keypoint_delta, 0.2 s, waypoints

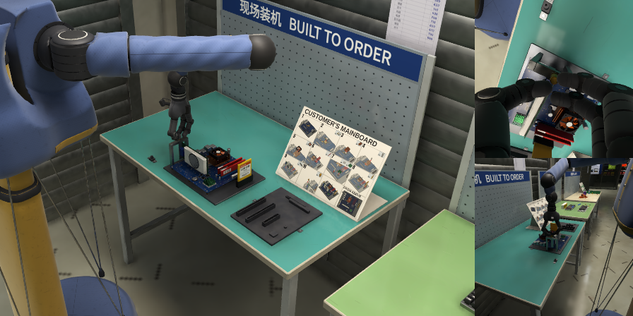R -227 1181 1987, -1 100 1, 43 0 90, 1, tips 0 -14 159, 15 13 161, -15 6 158. Base. Camera 1309, 0 54 84, 100 -1 0

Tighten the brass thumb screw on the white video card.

R500500503505501493496501505t500498500i500501500m500501500 B500500500
